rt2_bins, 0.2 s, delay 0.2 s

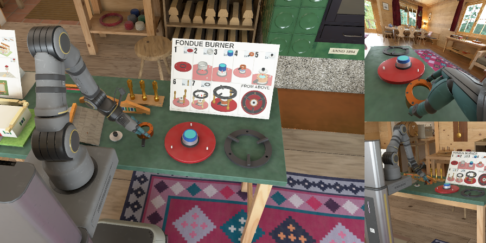R 328 -142 57, 37 -45 -81, -77 -64 0, 41, tips 13 2 105, 13 76 107, 5 37 54. Base. Camera -402 -422 936, 66 12 -74, 14 -99 -3

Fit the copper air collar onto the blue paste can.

0 128 92 136 129 128 123 171 128 128 128 128 128 128 128 128 128 128 128 128
